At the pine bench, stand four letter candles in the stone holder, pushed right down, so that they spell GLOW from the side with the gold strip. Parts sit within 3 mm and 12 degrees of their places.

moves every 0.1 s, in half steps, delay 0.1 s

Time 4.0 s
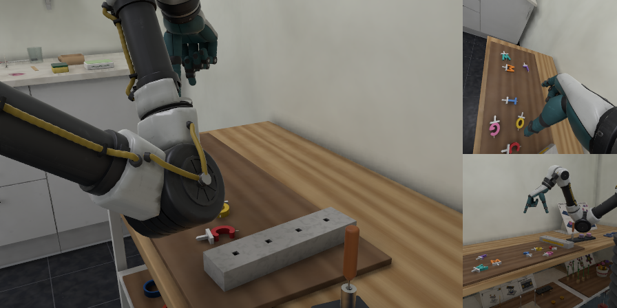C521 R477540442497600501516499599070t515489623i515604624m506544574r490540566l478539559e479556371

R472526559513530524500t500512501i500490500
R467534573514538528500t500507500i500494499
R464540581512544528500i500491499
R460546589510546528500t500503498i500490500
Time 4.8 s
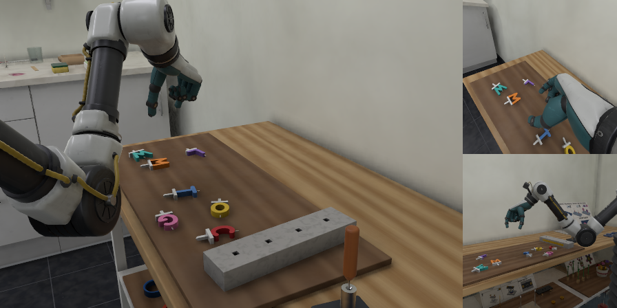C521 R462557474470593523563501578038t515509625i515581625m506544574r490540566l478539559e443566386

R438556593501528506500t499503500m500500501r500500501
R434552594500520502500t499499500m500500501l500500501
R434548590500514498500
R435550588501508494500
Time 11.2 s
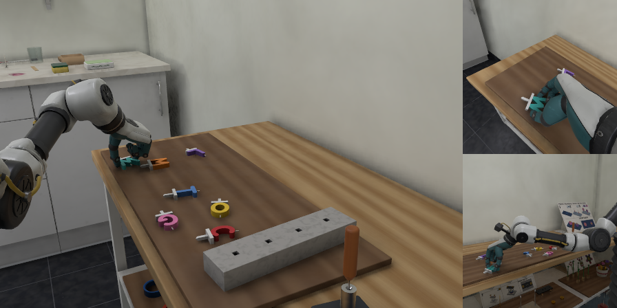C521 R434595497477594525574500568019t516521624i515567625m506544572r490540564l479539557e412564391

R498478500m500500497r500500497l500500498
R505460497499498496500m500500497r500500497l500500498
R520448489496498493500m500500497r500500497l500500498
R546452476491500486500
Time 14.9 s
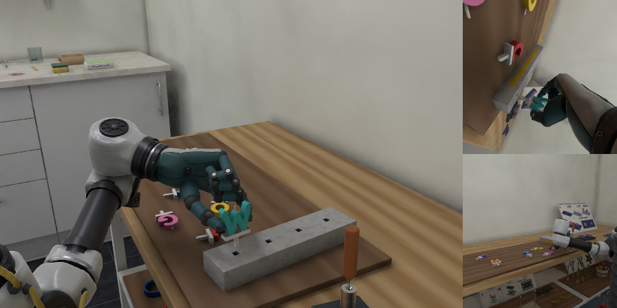C521 R497577390550534420585501553019t516522624i515567625m507545562r490543556l478542551e440586345

hold
R498496500
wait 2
R498500500500502500500
R498504500
R498506500500502500500
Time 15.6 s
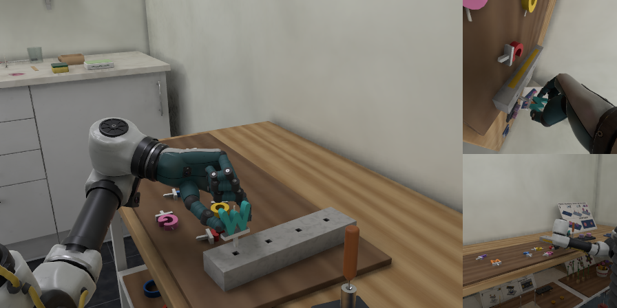C521 R497577390549534420585501553019t516522624i515567625m507545562r490543556l478542551e440586345

R498508500
R498510500
R498512500
R498512498
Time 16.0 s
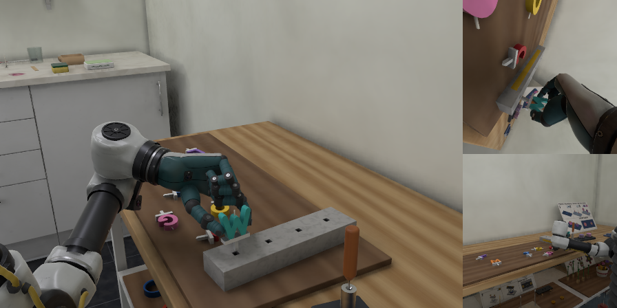C521 R497579391549534419586501552019t516522624i515567625m507545562r490543556l478542551e439586345

R498510498
R498508500
R498508500
R498508500
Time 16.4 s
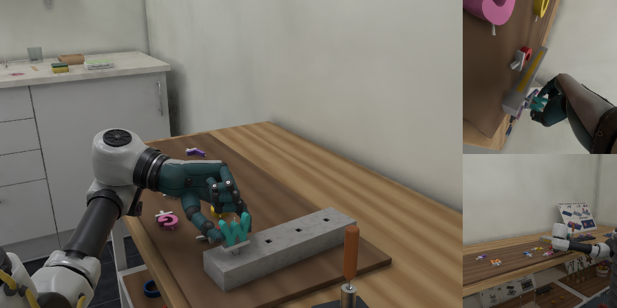C521 R497582391549534419586501552019t516522624i515567625m507545562r490543556l478542551e439586344

R498508498
R498508498
R498506498
hold
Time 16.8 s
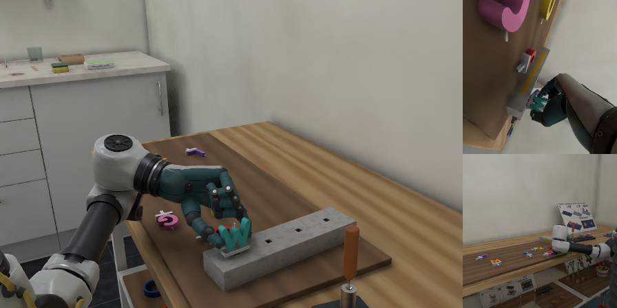C521 R497584391549534419586501552019t516522624i515567625m507545562r490543556l478542551e438586344

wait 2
R498498498t500509498i501492498
Rt501500500i500499500
Rt500498500i500502500
R496496501t500496500i500504500
R493490508t500493500i500510500m500499503r500499502l500499502
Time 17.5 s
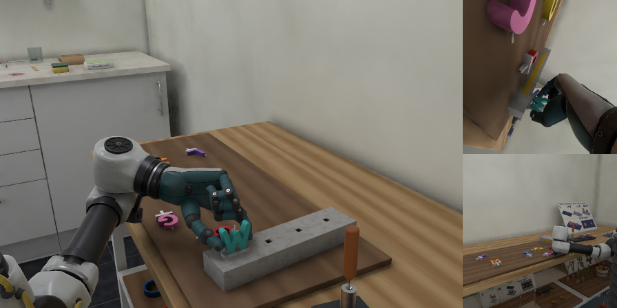C521 R497585391549534419585501552021t516520624i515568625m507545562r490543556l478542551e438586343

R492484518502500500500i500509500m500499507r500497503l500499504
R501476531511500502500t500498500i500505500m500499508r500499505l500499503
R512472538522500506500m500500506r500499503l501498503
R531470540532498507500m500500505l501498503
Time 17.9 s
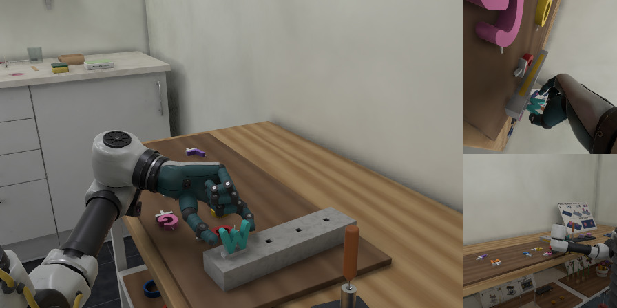C521 R496583394549536420585500552031t515514624i515578625m507543569r490541559l478540555e437586347

R545474539541496510500r500500502l501499503
R545478539550494512500r500500502
R537480539554494515500r500500502l500500502
R523482538555496517500r500500502
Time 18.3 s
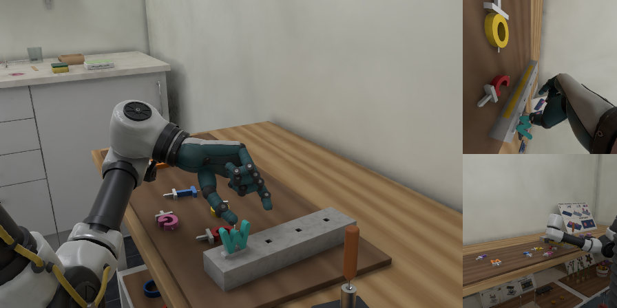C521 R505579404546562437585490552030t515515624i515578625m507543574r490541563l479539558e449582352

R510486537555496519500r500500502
R498490537555496519500r500500502
R487492536554496521500
R477492534552496523500
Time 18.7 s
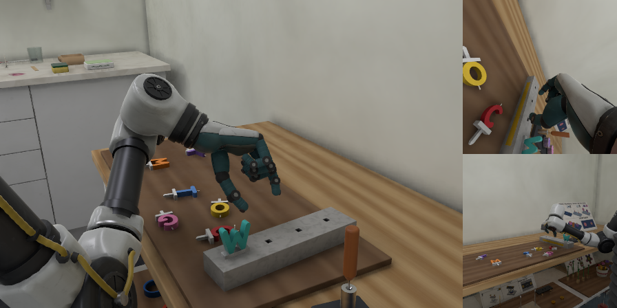C521 R507578412539584462585483550030t515515624i515578625m507543574r490541565l479539559e455580350

R466490534551496526500
R454490533550496530500
R445490530548498531500
R430492527546496535500
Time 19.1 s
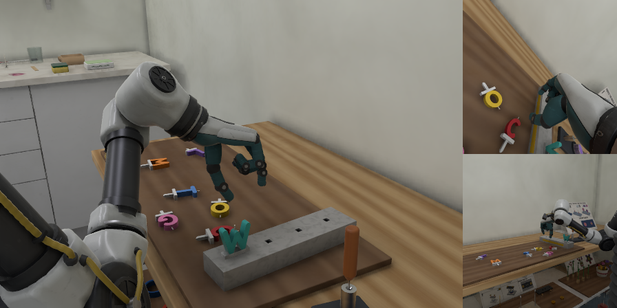C521 R500578420524597495587481546030t515515624i515578625m507543574r490541565l479539559e460579345

R417498522545496537500
R400502511541494540500
R392510501538496541500
R401522495532498536500
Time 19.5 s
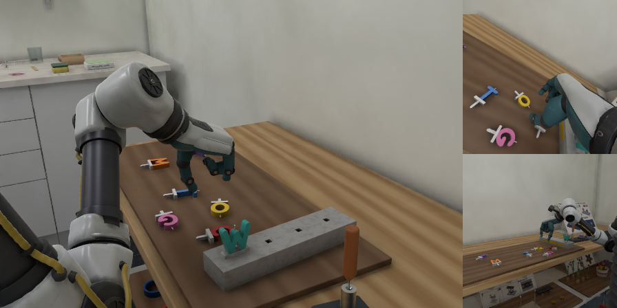C521 R484578426499597525590489543030t515515624i515578625m507543574r490541565l479539559e456582338

R423536492526500527500
R456542493516500515500
R480540494
R495526497
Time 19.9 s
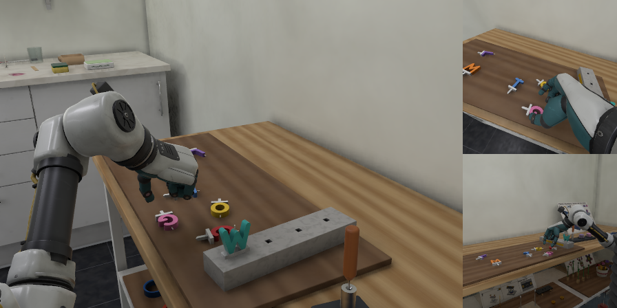C521 R468584425481589542590499543030t515515624i515578625m507543574r490541565l479539559e442586328

R498512498
R498502500
hold
hold
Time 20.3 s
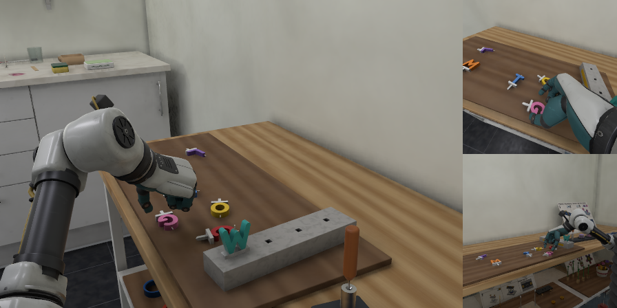C521 R468588425481588542590499543030t515515624i515578625m507543574r490541565l479539559e440586325

hold
R499514496
R501530494502498500500
R499534494
R498524498
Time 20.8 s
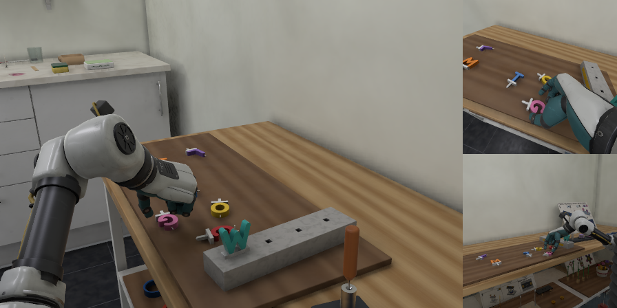C521 R468591424480588543590499543030t515515624i515578625m507543574r490541565l479539559e441585322

R496514501
R497508503
hold
hold
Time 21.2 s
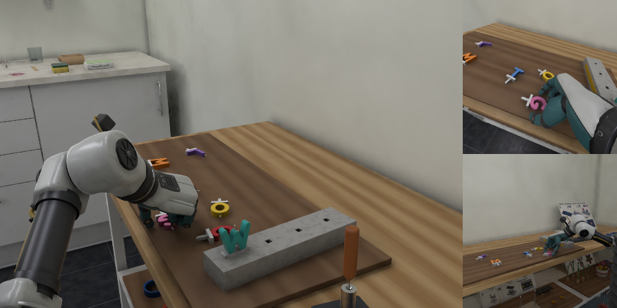C521 R468595424480588543590499544030t515515624i515578625m507543574r490541565l479539559e440585320

hold
Rt499501500
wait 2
R500498500t499505500i500495500
hold
R500500502t500505500i500495500
Rt500504500i500495500
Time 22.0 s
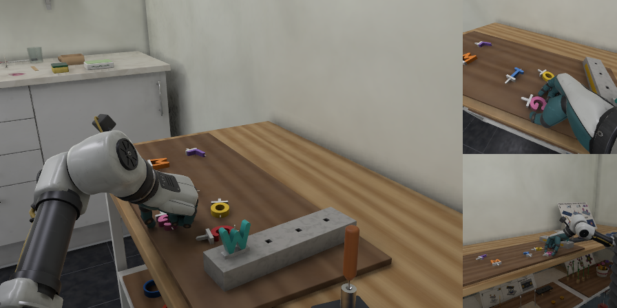C521 R468595424480588543590499544026t515518624i515574625m507543574r490541565l479539559e440585320

Ri500495500
Rt499504500i500495500
Rt499505500i500494500
Rt499505500i500494500
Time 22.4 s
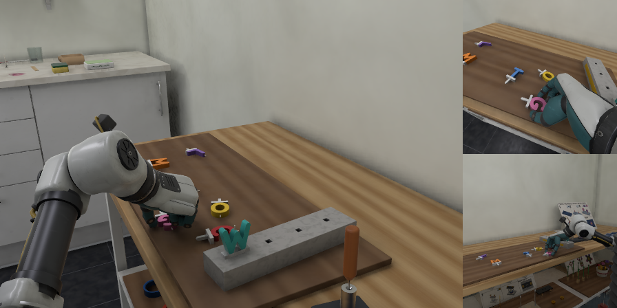C521 R468595424480588543590499544021t516520625i515568626m507543574r490541565l479539559e440585320

Rt499502499i500498499
Rt499508498i501493498m500500499l500501499
Rt500514497i502488496m500500497r500500497l501501498
R498498500t500518496i502485495l501501497
Rm500500497r500500497
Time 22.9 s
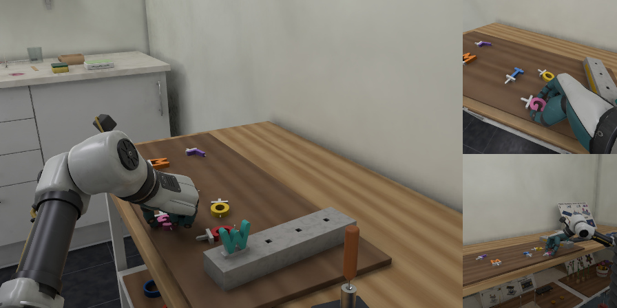C521 R468595424480588543590499544018t516522624i515565625m507543573r490541565l479539558e440585320

R498492500i502486496m500500497r500500497l500500498
R500480502t500511498i502491498m500500497l500500498
R504462501497500497500t500508499i501495499m500500497r500500497l500500498
R511446502494500491500i501494499m500500497l500501498
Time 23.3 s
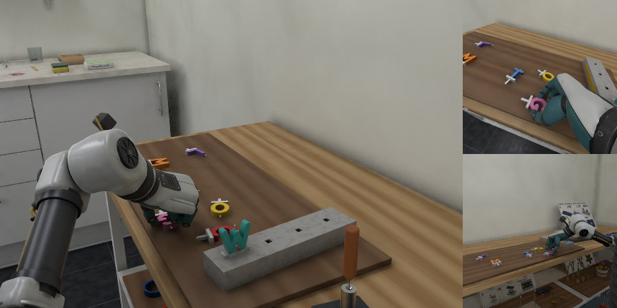C521 R468593424480588543590499544017t515522624i515565625m507544568r490541561l479540555e442585321

R525444501486498483500m500500497r500501497l500501498
R545458498475496471500t501507499m500501498
R562472495467496462500
R571478495462498459500
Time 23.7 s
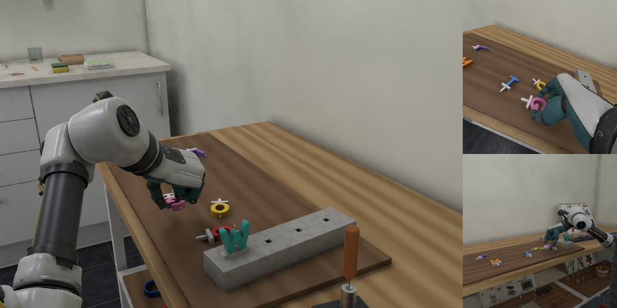C521 R474585424490593535589493545018t515523624i515566626m507544565r490541558l479541552e446585329

R574478494459498460500t501508498i501491497m500500499r499501499l500501499
R575480496455498461500t500510498i501489497
R578480493453500461500t500512498i501488497m500500499
R578478493451502464500t501514497i502487497r500501499
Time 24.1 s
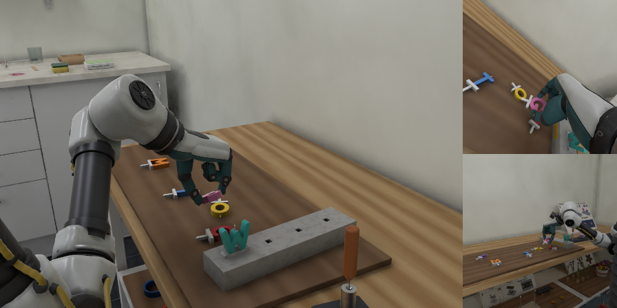C521 R490581421516598508585483550018t516522624i515565625m507544564r490542557l478542552e453583340

R580476491450502468500t501515497i502486496m500501499
R580476493449504470500t501516496i502485495
R582476492447506473500
R578478491446508477500
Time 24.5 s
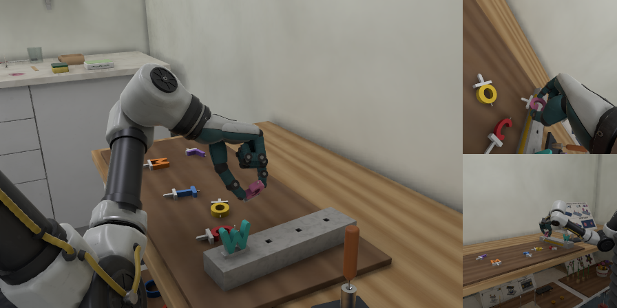C521 R507577419537589474581482556018t516523624i515565625m507545563r490543556l478542551e458579351

R580478491445508481500
R582478490443510484500
R577484489448510487500
R567494489453510490500
